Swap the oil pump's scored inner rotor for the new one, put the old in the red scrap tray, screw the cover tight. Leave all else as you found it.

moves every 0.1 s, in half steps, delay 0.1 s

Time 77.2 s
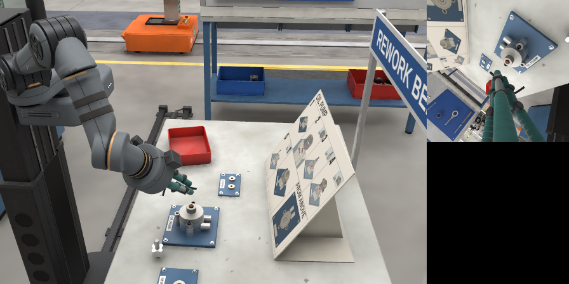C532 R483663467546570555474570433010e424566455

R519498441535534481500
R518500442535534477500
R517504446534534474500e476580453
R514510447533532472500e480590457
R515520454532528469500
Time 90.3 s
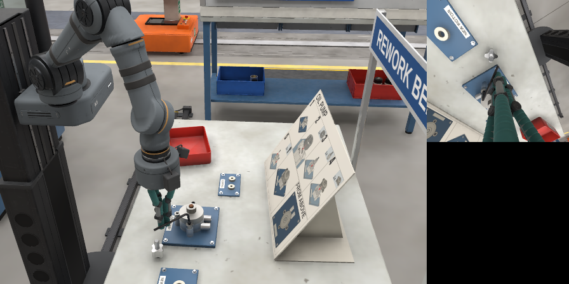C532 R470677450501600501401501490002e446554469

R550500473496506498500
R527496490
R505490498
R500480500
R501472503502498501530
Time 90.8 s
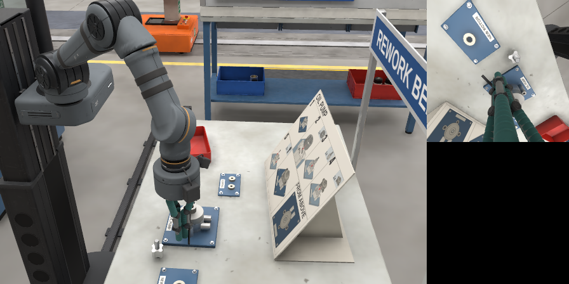C532 R480676442501600500400501494002e450558468

R508468517510498502500
R515470529517496501500
R516482536519496502500
R515494534515496501500
R510502520509498500500
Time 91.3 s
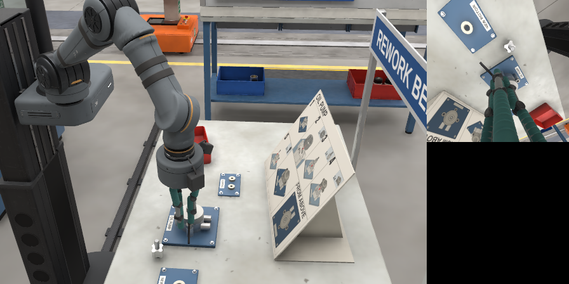C532 R483669448500600509400501492021e450556469

R502506505
hold
hold
hold
hold
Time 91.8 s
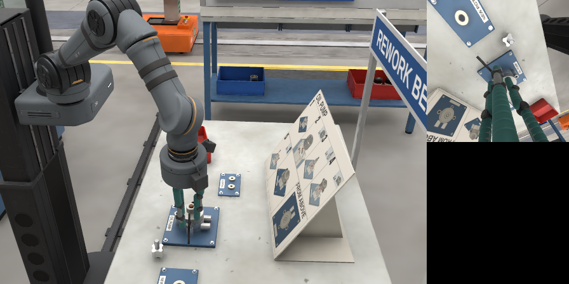C532 R484669450500599513400501491032e451557469

R502508501499506506500
R503514504498510513500
R504520502500508509500
R502522501500504504468
R498514499
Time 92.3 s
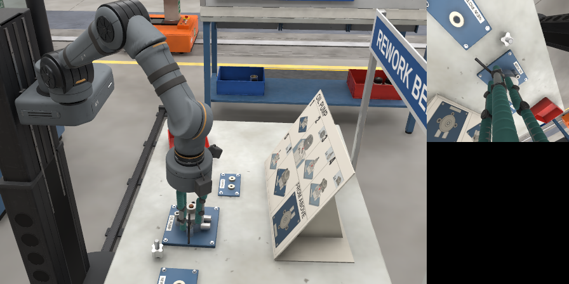C532 R484673451494599514400495496032e454560469

hold
R500500500
hold
hold
hold
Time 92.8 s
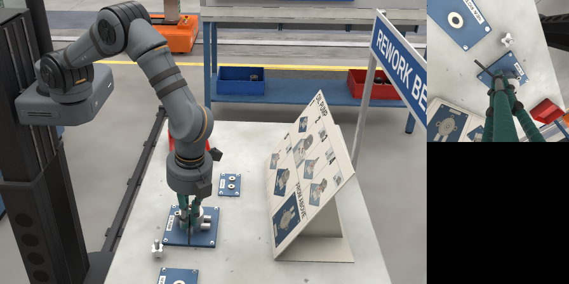C532 R484674451494599513400494496010e455561468

hold
R500500500498500499500
R499498502493500497500
R498498504486500493500
R497496505484500492500
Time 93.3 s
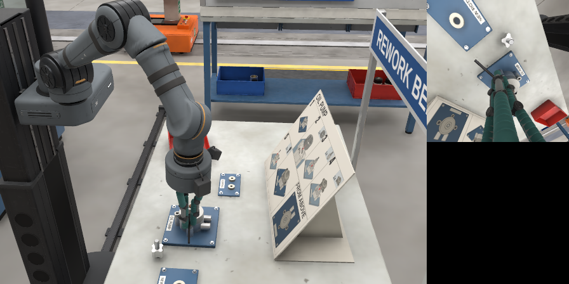C532 R484674451496600509400497497010e455559469

R497496505486494493500e486480520
R505498503493470497500
R511500501500446500500
R514500502502436501500
R515500505500436500500
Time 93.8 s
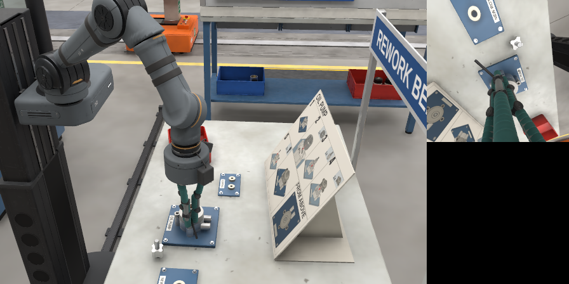C532 R485673452500600500405500469010e453555474

R513500506498436499500
R512500508498434499500
R511500510501434498500
R511500510503436499500
R510500511500436500500
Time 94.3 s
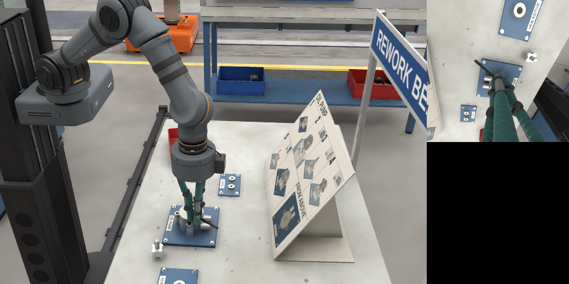C532 R489673454500600500442500419010e455556475

R509500513500434500500
R507500514500434500500
R503500512500440500500
R503500508500464500500
R501500503500488500500
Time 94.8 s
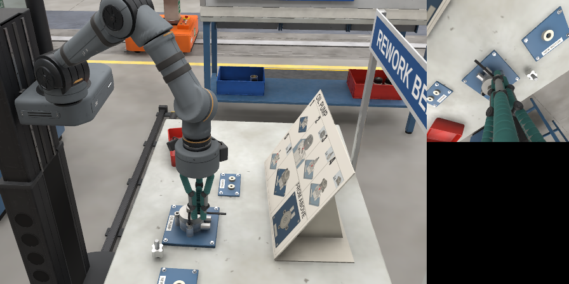C532 R491673457500600499496499400010e456556477

hold
hold
R500500500499500497500
R499498502500500496500
R499494502500500496500
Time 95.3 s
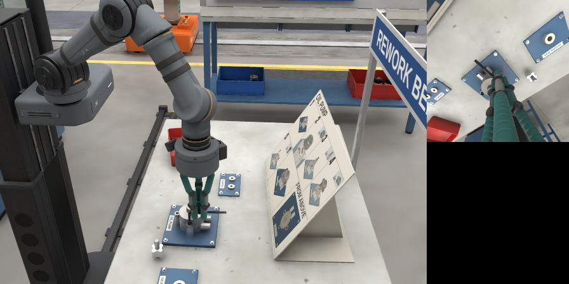C532 R491673457502600499499499400010e455556478

R499492502
R502486501
R501478503
R501466512500502500500
R500462524500504500500
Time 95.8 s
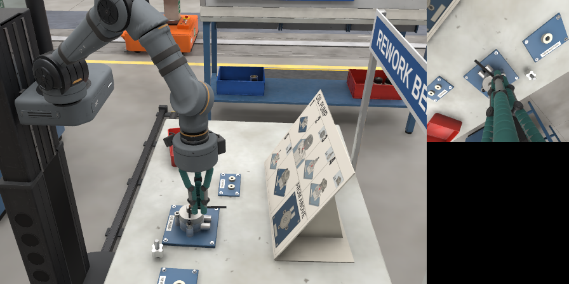C532 R491669458503600499498499400010e453553478

R503474550501506503500
R506492571501508503500e505486540
R506506571499506502500e506494538
R503516555500506500500
R503524532
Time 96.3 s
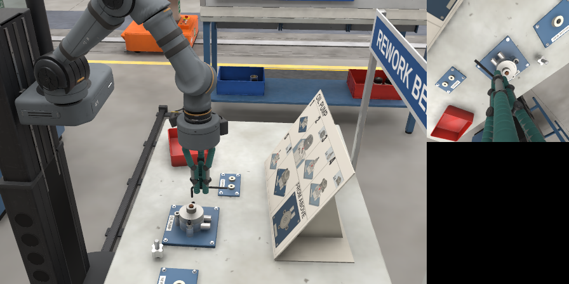C532 R492665473502600498493498400010e452548488

R501528516503502499500
R500520504
R500512500
hold
R500504500
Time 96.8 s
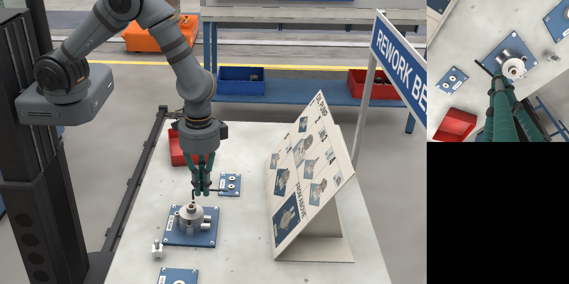C532 R492670476503600499491499400010e455551489

hold
hold
hold
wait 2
R500504500499502502500
R499510497496502503500
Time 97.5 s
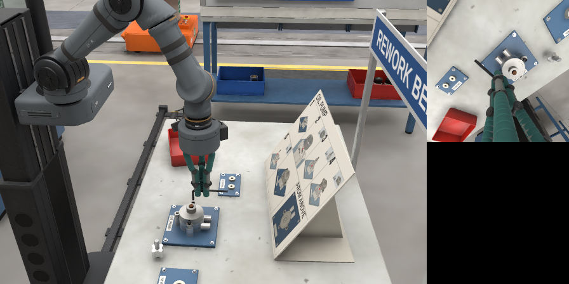C532 R492671476503600499491499400010e456551489

R501510498
R500506500
hold
R498502499
R500504500
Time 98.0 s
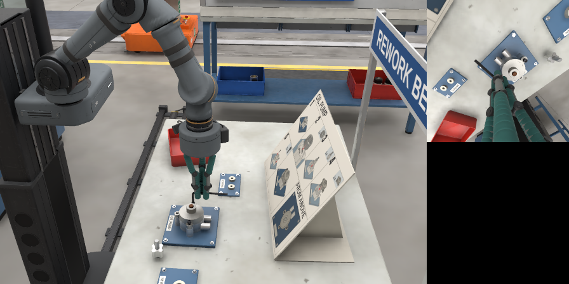C532 R492673476502600497490498401010e457552489

R500506500
R500506500
R500506500
hold
hold
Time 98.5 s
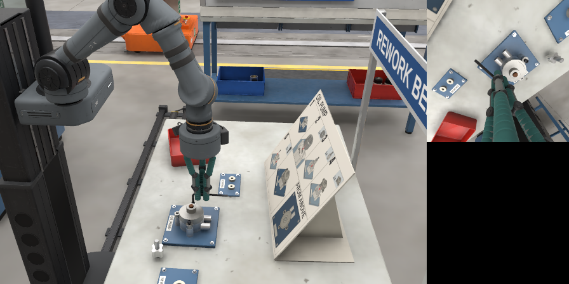C532 R492674476502600498490498401010e458553489

R498502499500500500514
hold
hold
hold
hold
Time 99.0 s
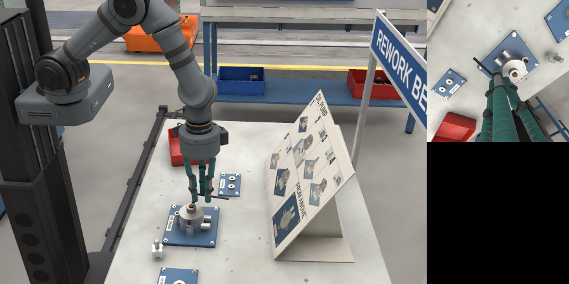C532 R492674476502600498490498401024e458553489

hold
R502492501
R502480501
R511472492500500500476
R525472476502498501500
R541488464
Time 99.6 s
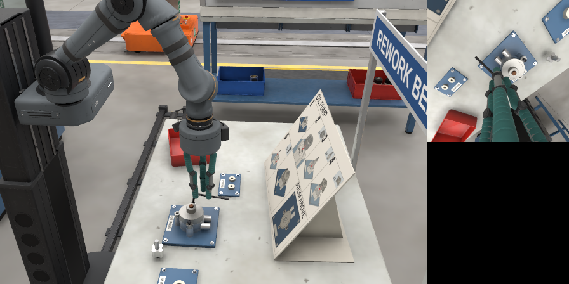C532 R493670476502600497490498401023e457551489

R551516458503500504500
R540536466
R522546482500498500500
R508536506499480497500
R508516535499448497500
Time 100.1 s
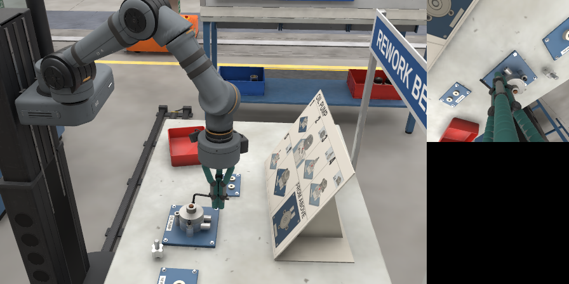C532 R503675467499600500491500400002e464560484

R507502556498418499500
R497500567500398500500
R476500575502418501500
R451500581
R429498570502500501500
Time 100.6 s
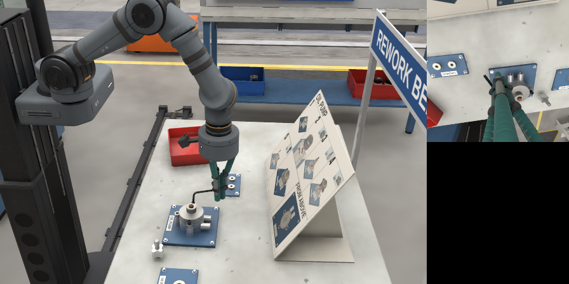C532 R502677482501600499558499419002e465558492

R409498548502510501500e457470520
R398498514501510503500e445474500
R398500478501510503500
R413500446502510501500
R436500419502510501500
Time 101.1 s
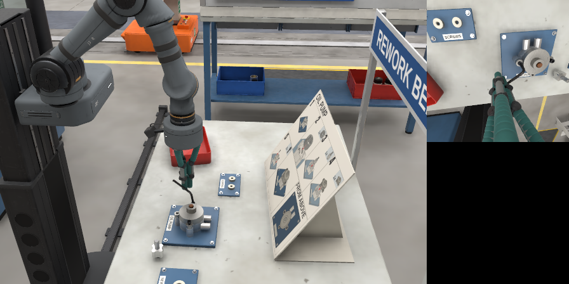C532 R478677491501600499555498416002e453550496

R468500403501510503500
R504502398501510503500
R540502406499508502500
R570502422497508501500
R594502451496508500500
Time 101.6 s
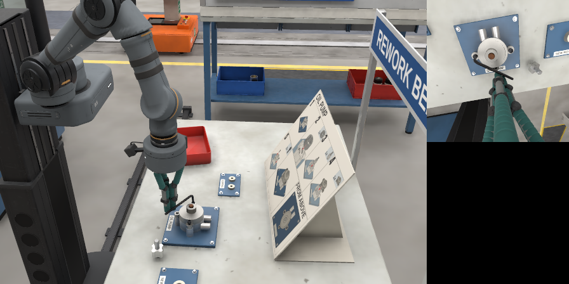C532 R473677466500600501547501412002e447553479

R606500486496508498500
R602500522496508498500
R589500555496508498500
R563500583498508499500
R533498599499508497500
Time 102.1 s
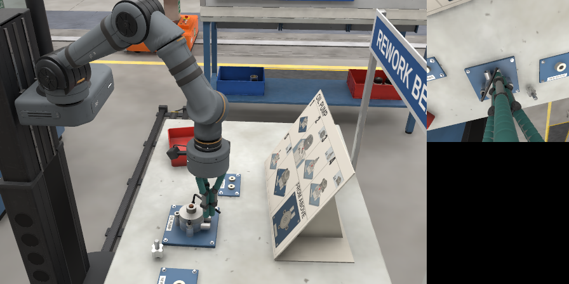C532 R498677465499600500540500408002e462561482

R494498601499508497500
R457500595500508500500e484474552
R429500575502508501500
R408498545504510502500
R398498509504510502500
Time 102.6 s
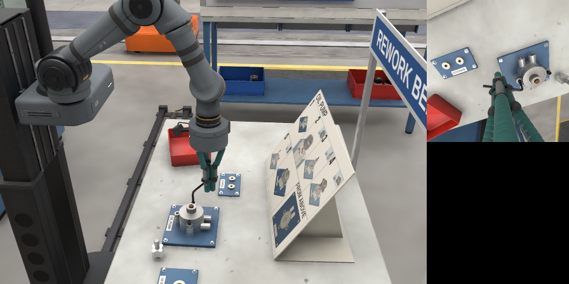C532 R494677491501600498533498406002e462554497

R397500475502510501500
R412500443502510501500
R437500417502508501500
R471502402501508503500
R507502397501508503500
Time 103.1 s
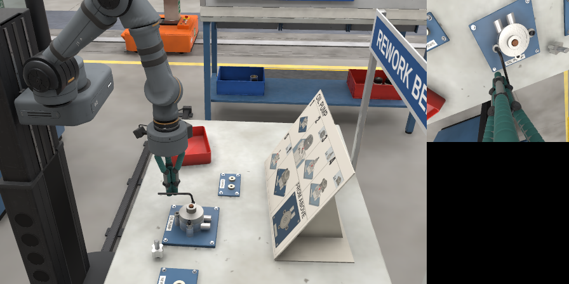C532 R470677482501600499524499403002e448549489

R544500406499508502500
R573500426497508501500
R594502456496508500500
R605502488496508498500
R602500524496508498500
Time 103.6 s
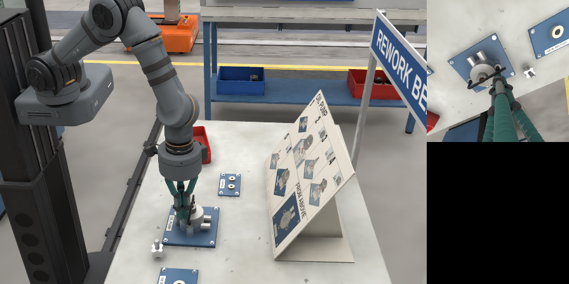C532 R483677460499600501516501401002e452557477

R587500559496508498500
R560500584498508499500e535504556
R530498600499508497500
R492498602501508498500
R456498594500508500500
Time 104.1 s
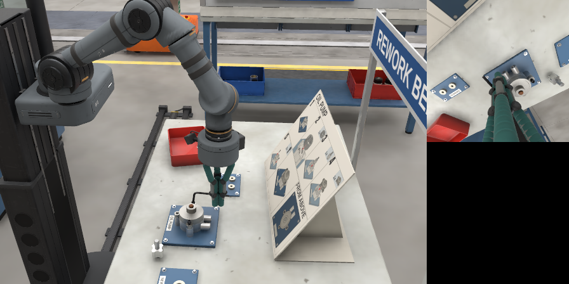C532 R503677477500600499508499400002e465560489

R426500571502508501500
R406500544502510501500
R397500507504510502500
R398500472504510502500
R415500440502510501500
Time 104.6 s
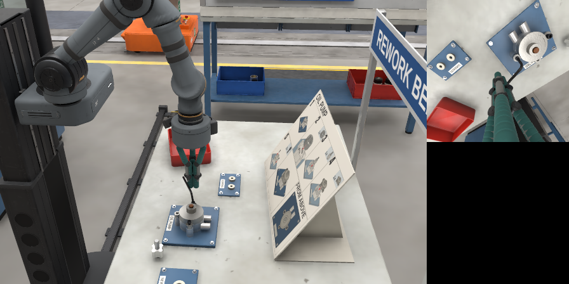C532 R483677493501600498500498400002e456551497

R440500416501508503500
R474500401501508503500
R511502397499508502500
R522502420497506501500
R513500462
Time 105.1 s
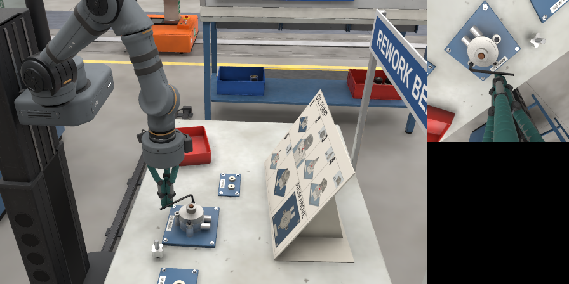C532 R470677470500600501492501400002e447551481

hold
R501498503498500499500
hold
hold
hold
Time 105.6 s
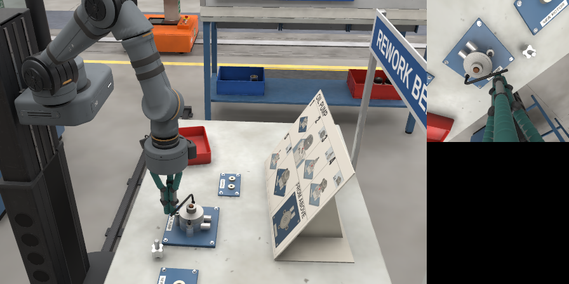C532 R472677465500600499490499400002e447552479

R540500477500504500500
R581500459500508500500
R603504474500508500500e550538497
R606504506498508499500e556536518
R591500545498508499500e555524537
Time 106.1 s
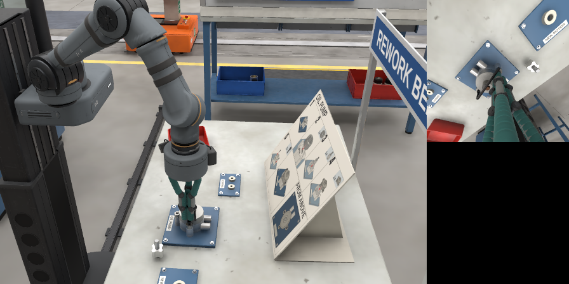C532 R487677460499600501486500401002e454558477

R573498574496508498500
R541498595496508498500
R507500603500508500500
R470498596501508498500
R439498582501508498500
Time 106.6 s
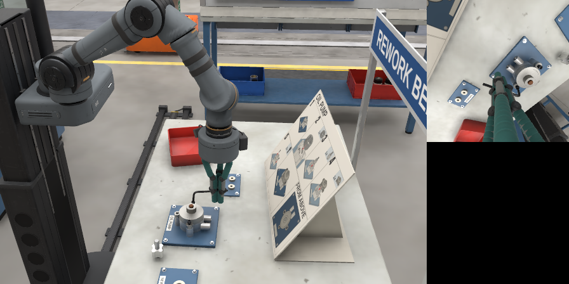C532 R502677480499600499478499402002e465559491

R413498554503508499500
R398500525504510502500
R396500486503510504500
R405500453501510503500
R429500425501510503500
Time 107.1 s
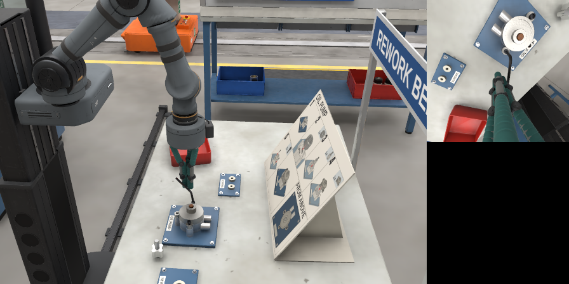C532 R479677492501600499470499405002e455550497

R459500405501508503500e458504434
R495502398501508503500e473518434
R529502401500508500500
R564502420498508499500
R589500443497508501500
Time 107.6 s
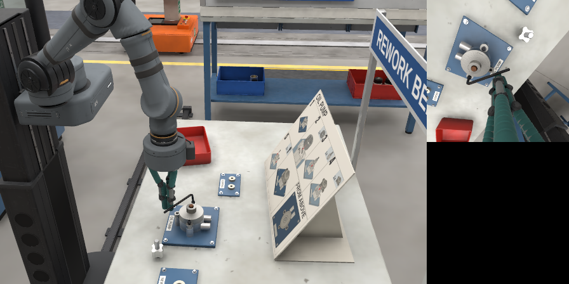C532 R472677467500600501462501407002e446552480

R601500477496508500500
R602502508496508498500
R581500530496506498500
R554498535498504499500
R526496521499502497500
